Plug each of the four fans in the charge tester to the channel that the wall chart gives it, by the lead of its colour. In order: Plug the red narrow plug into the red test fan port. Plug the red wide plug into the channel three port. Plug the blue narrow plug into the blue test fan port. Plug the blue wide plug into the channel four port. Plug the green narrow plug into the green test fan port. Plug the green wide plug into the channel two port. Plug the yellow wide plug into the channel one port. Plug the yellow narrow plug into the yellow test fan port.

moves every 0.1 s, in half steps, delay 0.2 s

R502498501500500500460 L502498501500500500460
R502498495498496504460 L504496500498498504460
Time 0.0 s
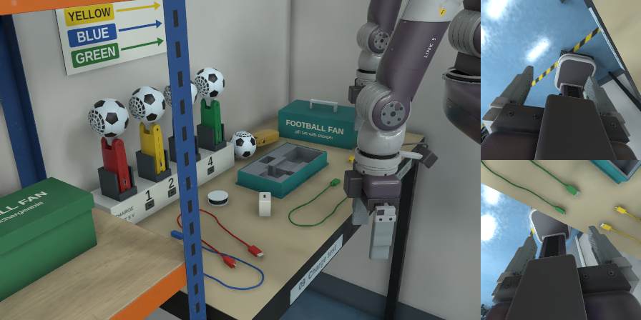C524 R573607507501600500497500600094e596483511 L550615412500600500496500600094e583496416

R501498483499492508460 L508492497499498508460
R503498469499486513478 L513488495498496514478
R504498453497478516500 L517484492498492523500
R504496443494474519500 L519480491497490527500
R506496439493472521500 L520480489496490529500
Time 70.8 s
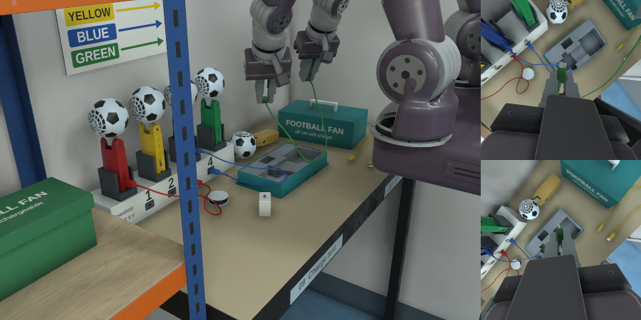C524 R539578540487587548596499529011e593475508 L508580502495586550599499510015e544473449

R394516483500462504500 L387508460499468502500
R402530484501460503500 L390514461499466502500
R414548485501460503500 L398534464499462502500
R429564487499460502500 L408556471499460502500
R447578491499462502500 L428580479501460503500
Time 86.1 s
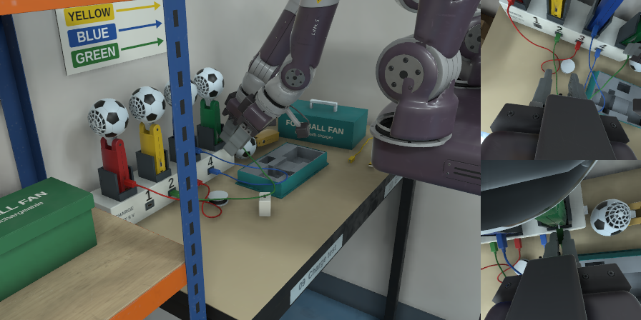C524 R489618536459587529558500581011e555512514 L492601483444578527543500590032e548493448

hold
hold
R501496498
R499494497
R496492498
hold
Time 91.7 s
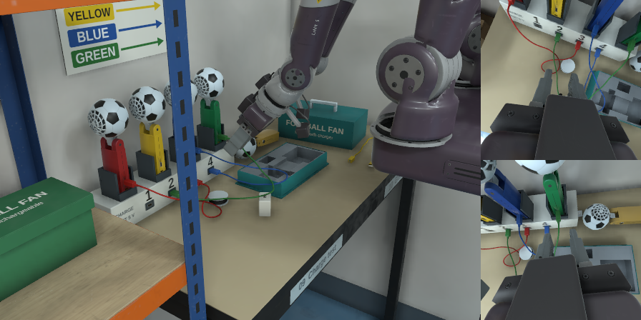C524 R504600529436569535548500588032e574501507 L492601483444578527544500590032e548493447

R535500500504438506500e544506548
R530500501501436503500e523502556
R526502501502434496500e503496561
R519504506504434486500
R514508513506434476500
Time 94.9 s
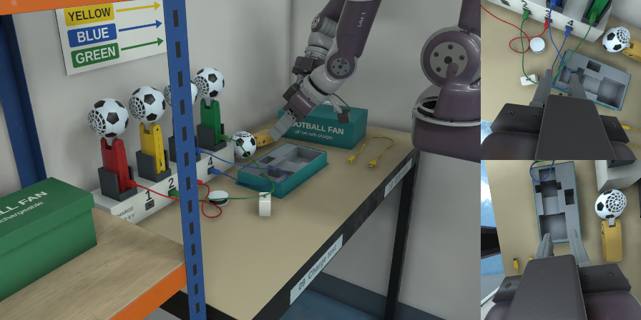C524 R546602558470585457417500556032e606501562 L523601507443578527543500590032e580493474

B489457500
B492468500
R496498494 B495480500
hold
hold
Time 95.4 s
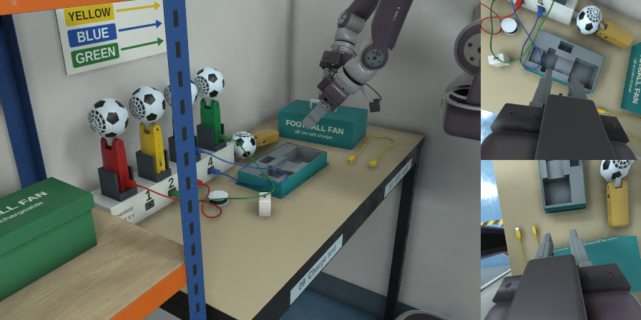C524 R565602574470585457417500556032e622501575 L541601523443578527543500590032e596493488

hold
hold
hold
L519498511500490500500
L536500518499478497500
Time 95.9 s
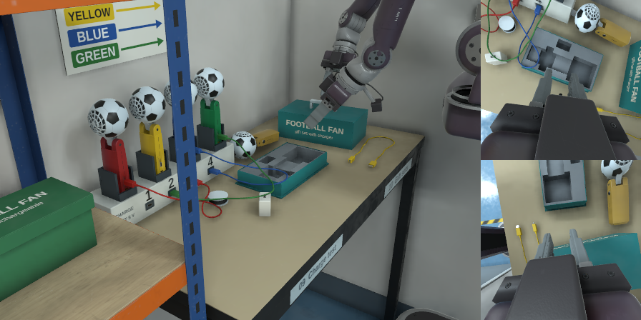C524 R564602574471585457417500556032e622501575 L541601523444578527543500590032e596493488

L555504529497462497500
L571506537497452497500
L584508542498444495500
L589508545501442494500
L592508548501440494500
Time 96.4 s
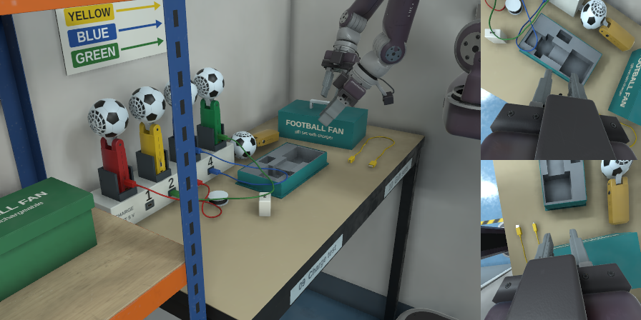C524 R564602574470585457417500556032e622501575 L552602529440579512520500598032e599491501

L595510547501440494500
L593520547503438493500
L586534543503436493500
L574554536503436493500
L562570528505436494500
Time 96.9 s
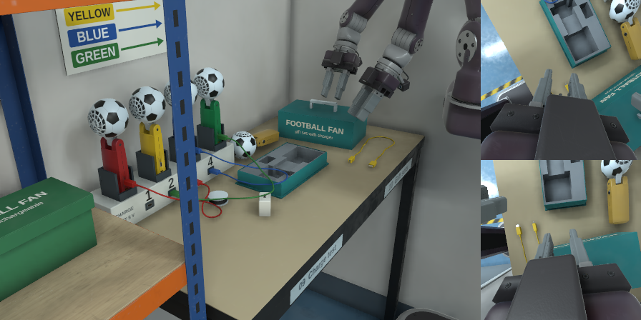C524 R565602574470585457417500556032e622500575 L576605541447582480465500594032e611495522

L546582519507440494500
L534582513507448494500
L521566507506460496500
L513544506505474498500
L505522502503486499500
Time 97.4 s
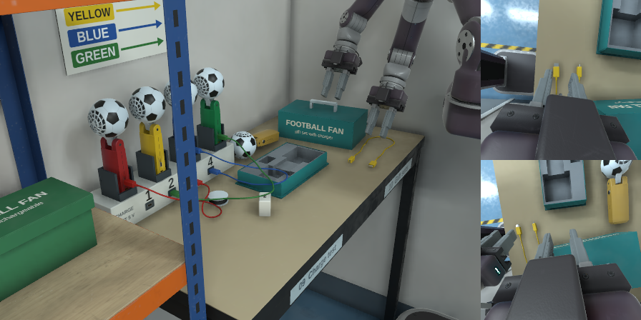C524 R565602574470585457417500556032e622500575 L592625548470586458419501559032e612517539

hold
hold
hold
hold
hold
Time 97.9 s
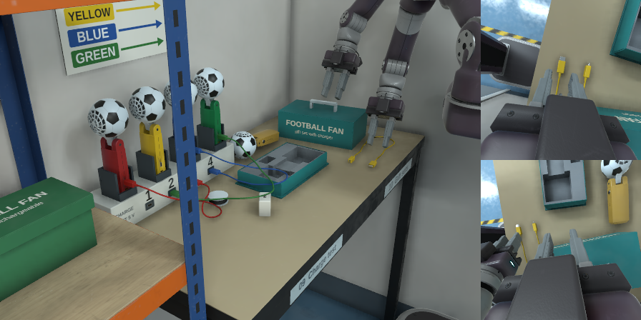C524 R565602574470585457417500556032e622500575 L593629549474586456414500552032e612519540

L499500497
L498500495
hold
hold
hold
L496508494
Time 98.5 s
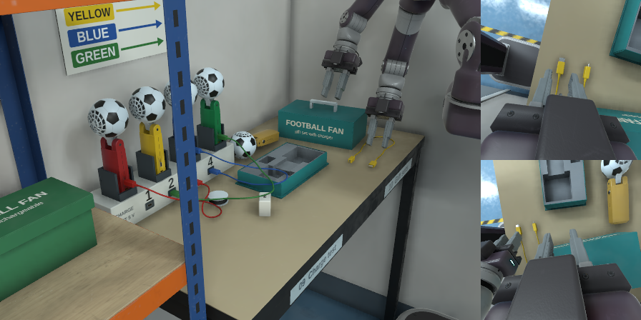C524 R565602574470585457417500556032e622500575 L593629549474586457414500552032e611519540

L494520489
L492532483
L492538483503500499500
L494534489
L499524493
L500514496
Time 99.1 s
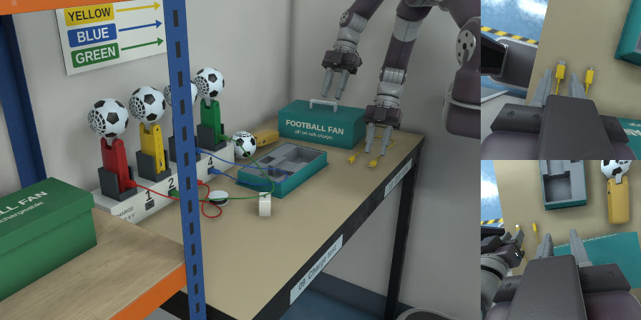C524 R565602574470585457417500556032e622500575 L591637546475587457414500552032e609525541

L501508498
L501506498
L501504498
hold
hold
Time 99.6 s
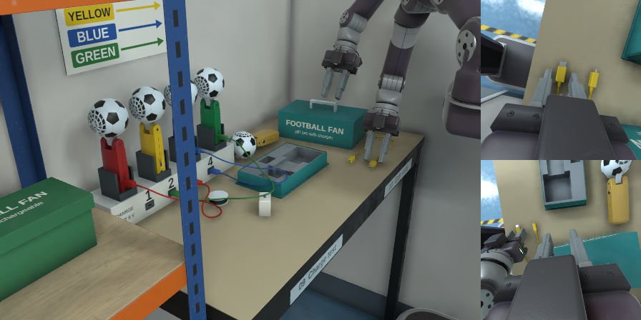C524 R565602574470585457417500556032e622500575 L591640546475587457414500552032e609527541

L501502498
L501504498
hold
L501504498
hold
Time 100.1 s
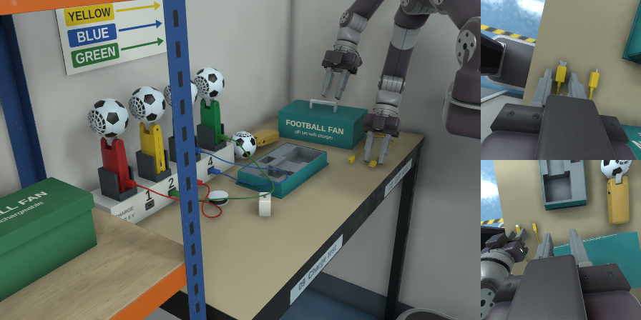C524 R565602574470585457417500556032e622500575 L591640546474587457414500552032e609528541

hold
L501500498500500500468
L501496498
hold
hold
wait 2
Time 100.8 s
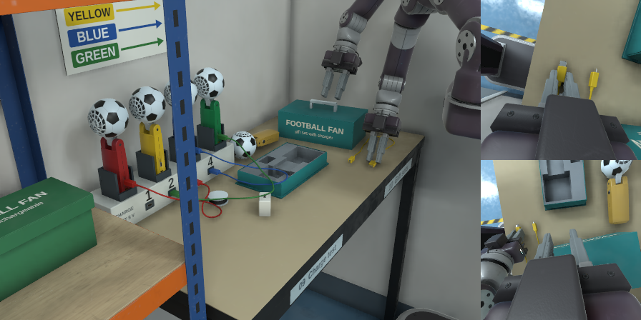C524 R565602574470585457417500556032e622501575 L591640546474587457414500552015e610528541

hold
L499480497
R502500496 L500462491
R508508486 L502450470
R518520475500498500500 L505450445
R530536463501496498500 L505464421498500499500
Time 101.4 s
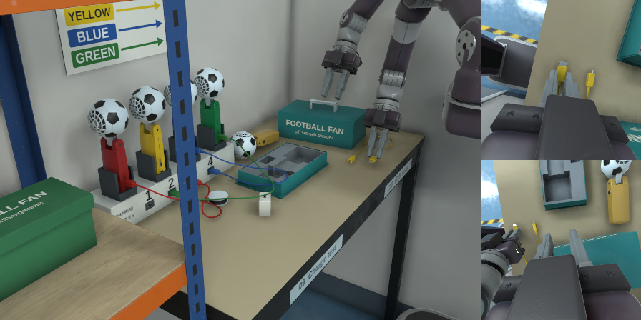C524 R565603573470585457417500556032e622501575 L591634543474587458414500552015e610521539

R537550453503496499500 L505482406
R542562447503496499500 L504492403
R543568449 L505496412
R537570457501496498500 L506498434
R528566467 L505498456
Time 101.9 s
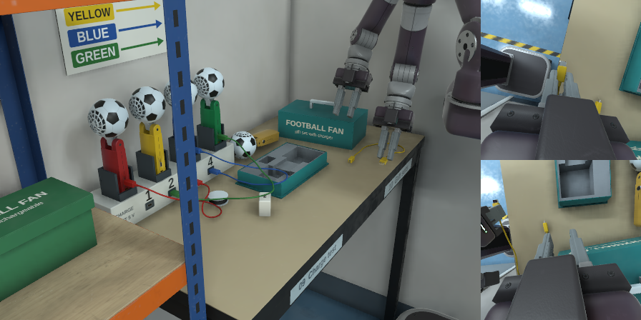C524 R574617562472586457416500554032e620506572 L592629521474587458415500552015e609511532

R519552478503498499500 L501498478
R512536488 L500500491
R504516495
R501504498500500500500
hold
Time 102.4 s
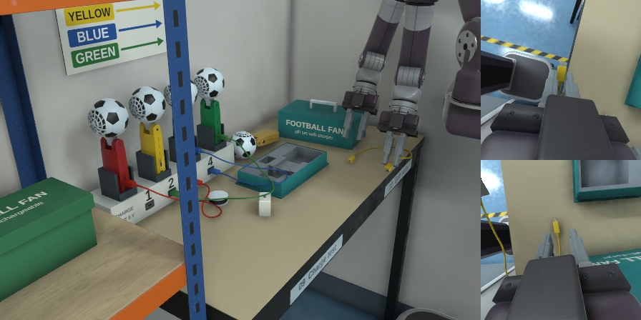C524 R579629557474587457415500552032e617514571 L592629516474587457414500552015e609511530

hold
R502508490
R504522482500498500500
R504536476
R500540476500498500500
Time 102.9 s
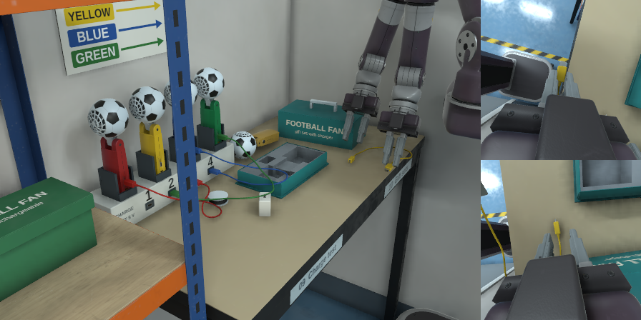C524 R579632555474587457414500551032e616516570 L592629516474587457414500552015e609511530

R501536483
R500526491
R502516496
R501510498
R501506498
